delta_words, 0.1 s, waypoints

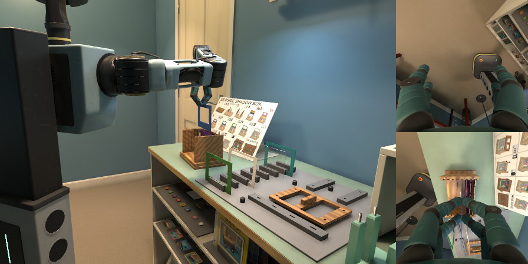R 15 119 1160, 1 100 -2, 92 0 38, 0, tips 19 -6 131, 19 6 131, -19 6 130, -19 -7 131. L -684 70 1224, 0 100 0, 94 0 -34, 112, tips 19 66 131, 19 -66 131, -19 -66 131, -19 66 131. Base. Camera 1203, 0 21 98, 100 -2 0

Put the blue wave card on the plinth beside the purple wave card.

R left 2 down 16 away 8 tipnear 1 open 1t500509496i500487493m500489494r500510495 L right 0 B500500500
